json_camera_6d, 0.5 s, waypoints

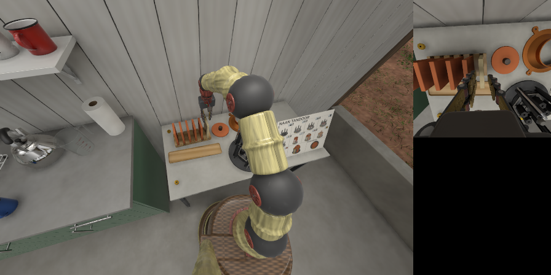R 1 -132 933, 0 53 85, 97 -21 13, 29. Base. Camera 923, 0 -54 -84
{"arm": {"position": [0.001, -0.132, 0.933], "rotation": [-0.254, -0.818, 0.516, 0.967, -0.215, 0.135], "gripper": 0.029}, "base": [0.000, 0.000, 0.000]}

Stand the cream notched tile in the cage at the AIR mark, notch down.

{"arm": {"position": [-0.001, -0.107, 0.978], "rotation": [-0.270, -0.824, 0.498, 0.963, -0.227, 0.147], "gripper": 0.029}, "base": [0.000, 0.000, 0.000]}
